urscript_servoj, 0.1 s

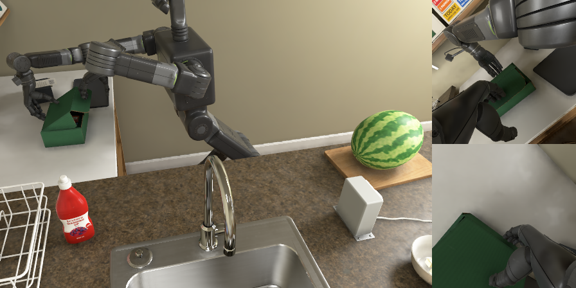R joints 85 11 -63 42 69 -107 36, 568 -129 942, -69 10 -71, 70 -11 -70, 84, tips 15 -2 124, 21 97 126, 4 96 125, -13 97 122, -28 97 106. L joints 117 3 -101 114 71 -78 103, 366 -101 996, -1 0 -100, -97 23 1, 70, tips 15 -4 124, 21 -89 125, 4 -89 125, -12 -90 121, -28 -92 108. Torso joints 271. Base. Camera 391 1363 1740, -30 -75 -59, -93 36 2
servoj([1.4788, 0.1967, -1.0948, 0.7369, 1.2090, -1.8591, 0.6325]) # right
rq_move(32) # right
set_thumb([0.015, -0.002, 0.124]) # right
set_index([0.021, 0.097, 0.126]) # right
set_middle([0.004, 0.096, 0.125]) # right
set_ring([-0.013, 0.097, 0.122]) # right
set_little([-0.028, 0.097, 0.106]) # right
servoj([2.0430, 0.0531, -1.7602, 1.9974, 1.2348, -1.3548, 1.8037]) # left
rq_move(69) # left
set_thumb([0.015, -0.004, 0.124]) # left
set_index([0.021, -0.089, 0.125]) # left
set_middle([0.004, -0.089, 0.125]) # left
set_ring([-0.012, -0.090, 0.121]) # left
set_little([-0.028, -0.092, 0.108]) # left
set_torso([0.271])
set_base([0.000, 0.000, 0.0000])

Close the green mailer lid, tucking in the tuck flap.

servoj([1.4580, 0.2681, -1.1392, 0.9005, 1.2465, -1.8219, 0.7214]) # right
rq_move(31) # right
set_thumb([0.015, -0.003, 0.125]) # right
servoj([2.0476, 0.0526, -1.7493, 1.9965, 1.2631, -1.3639, 1.7974]) # left
rq_move(66) # left
set_middle([0.005, -0.090, 0.125]) # left
set_torso([0.270])
set_base([0.000, 0.000, 0.0002])
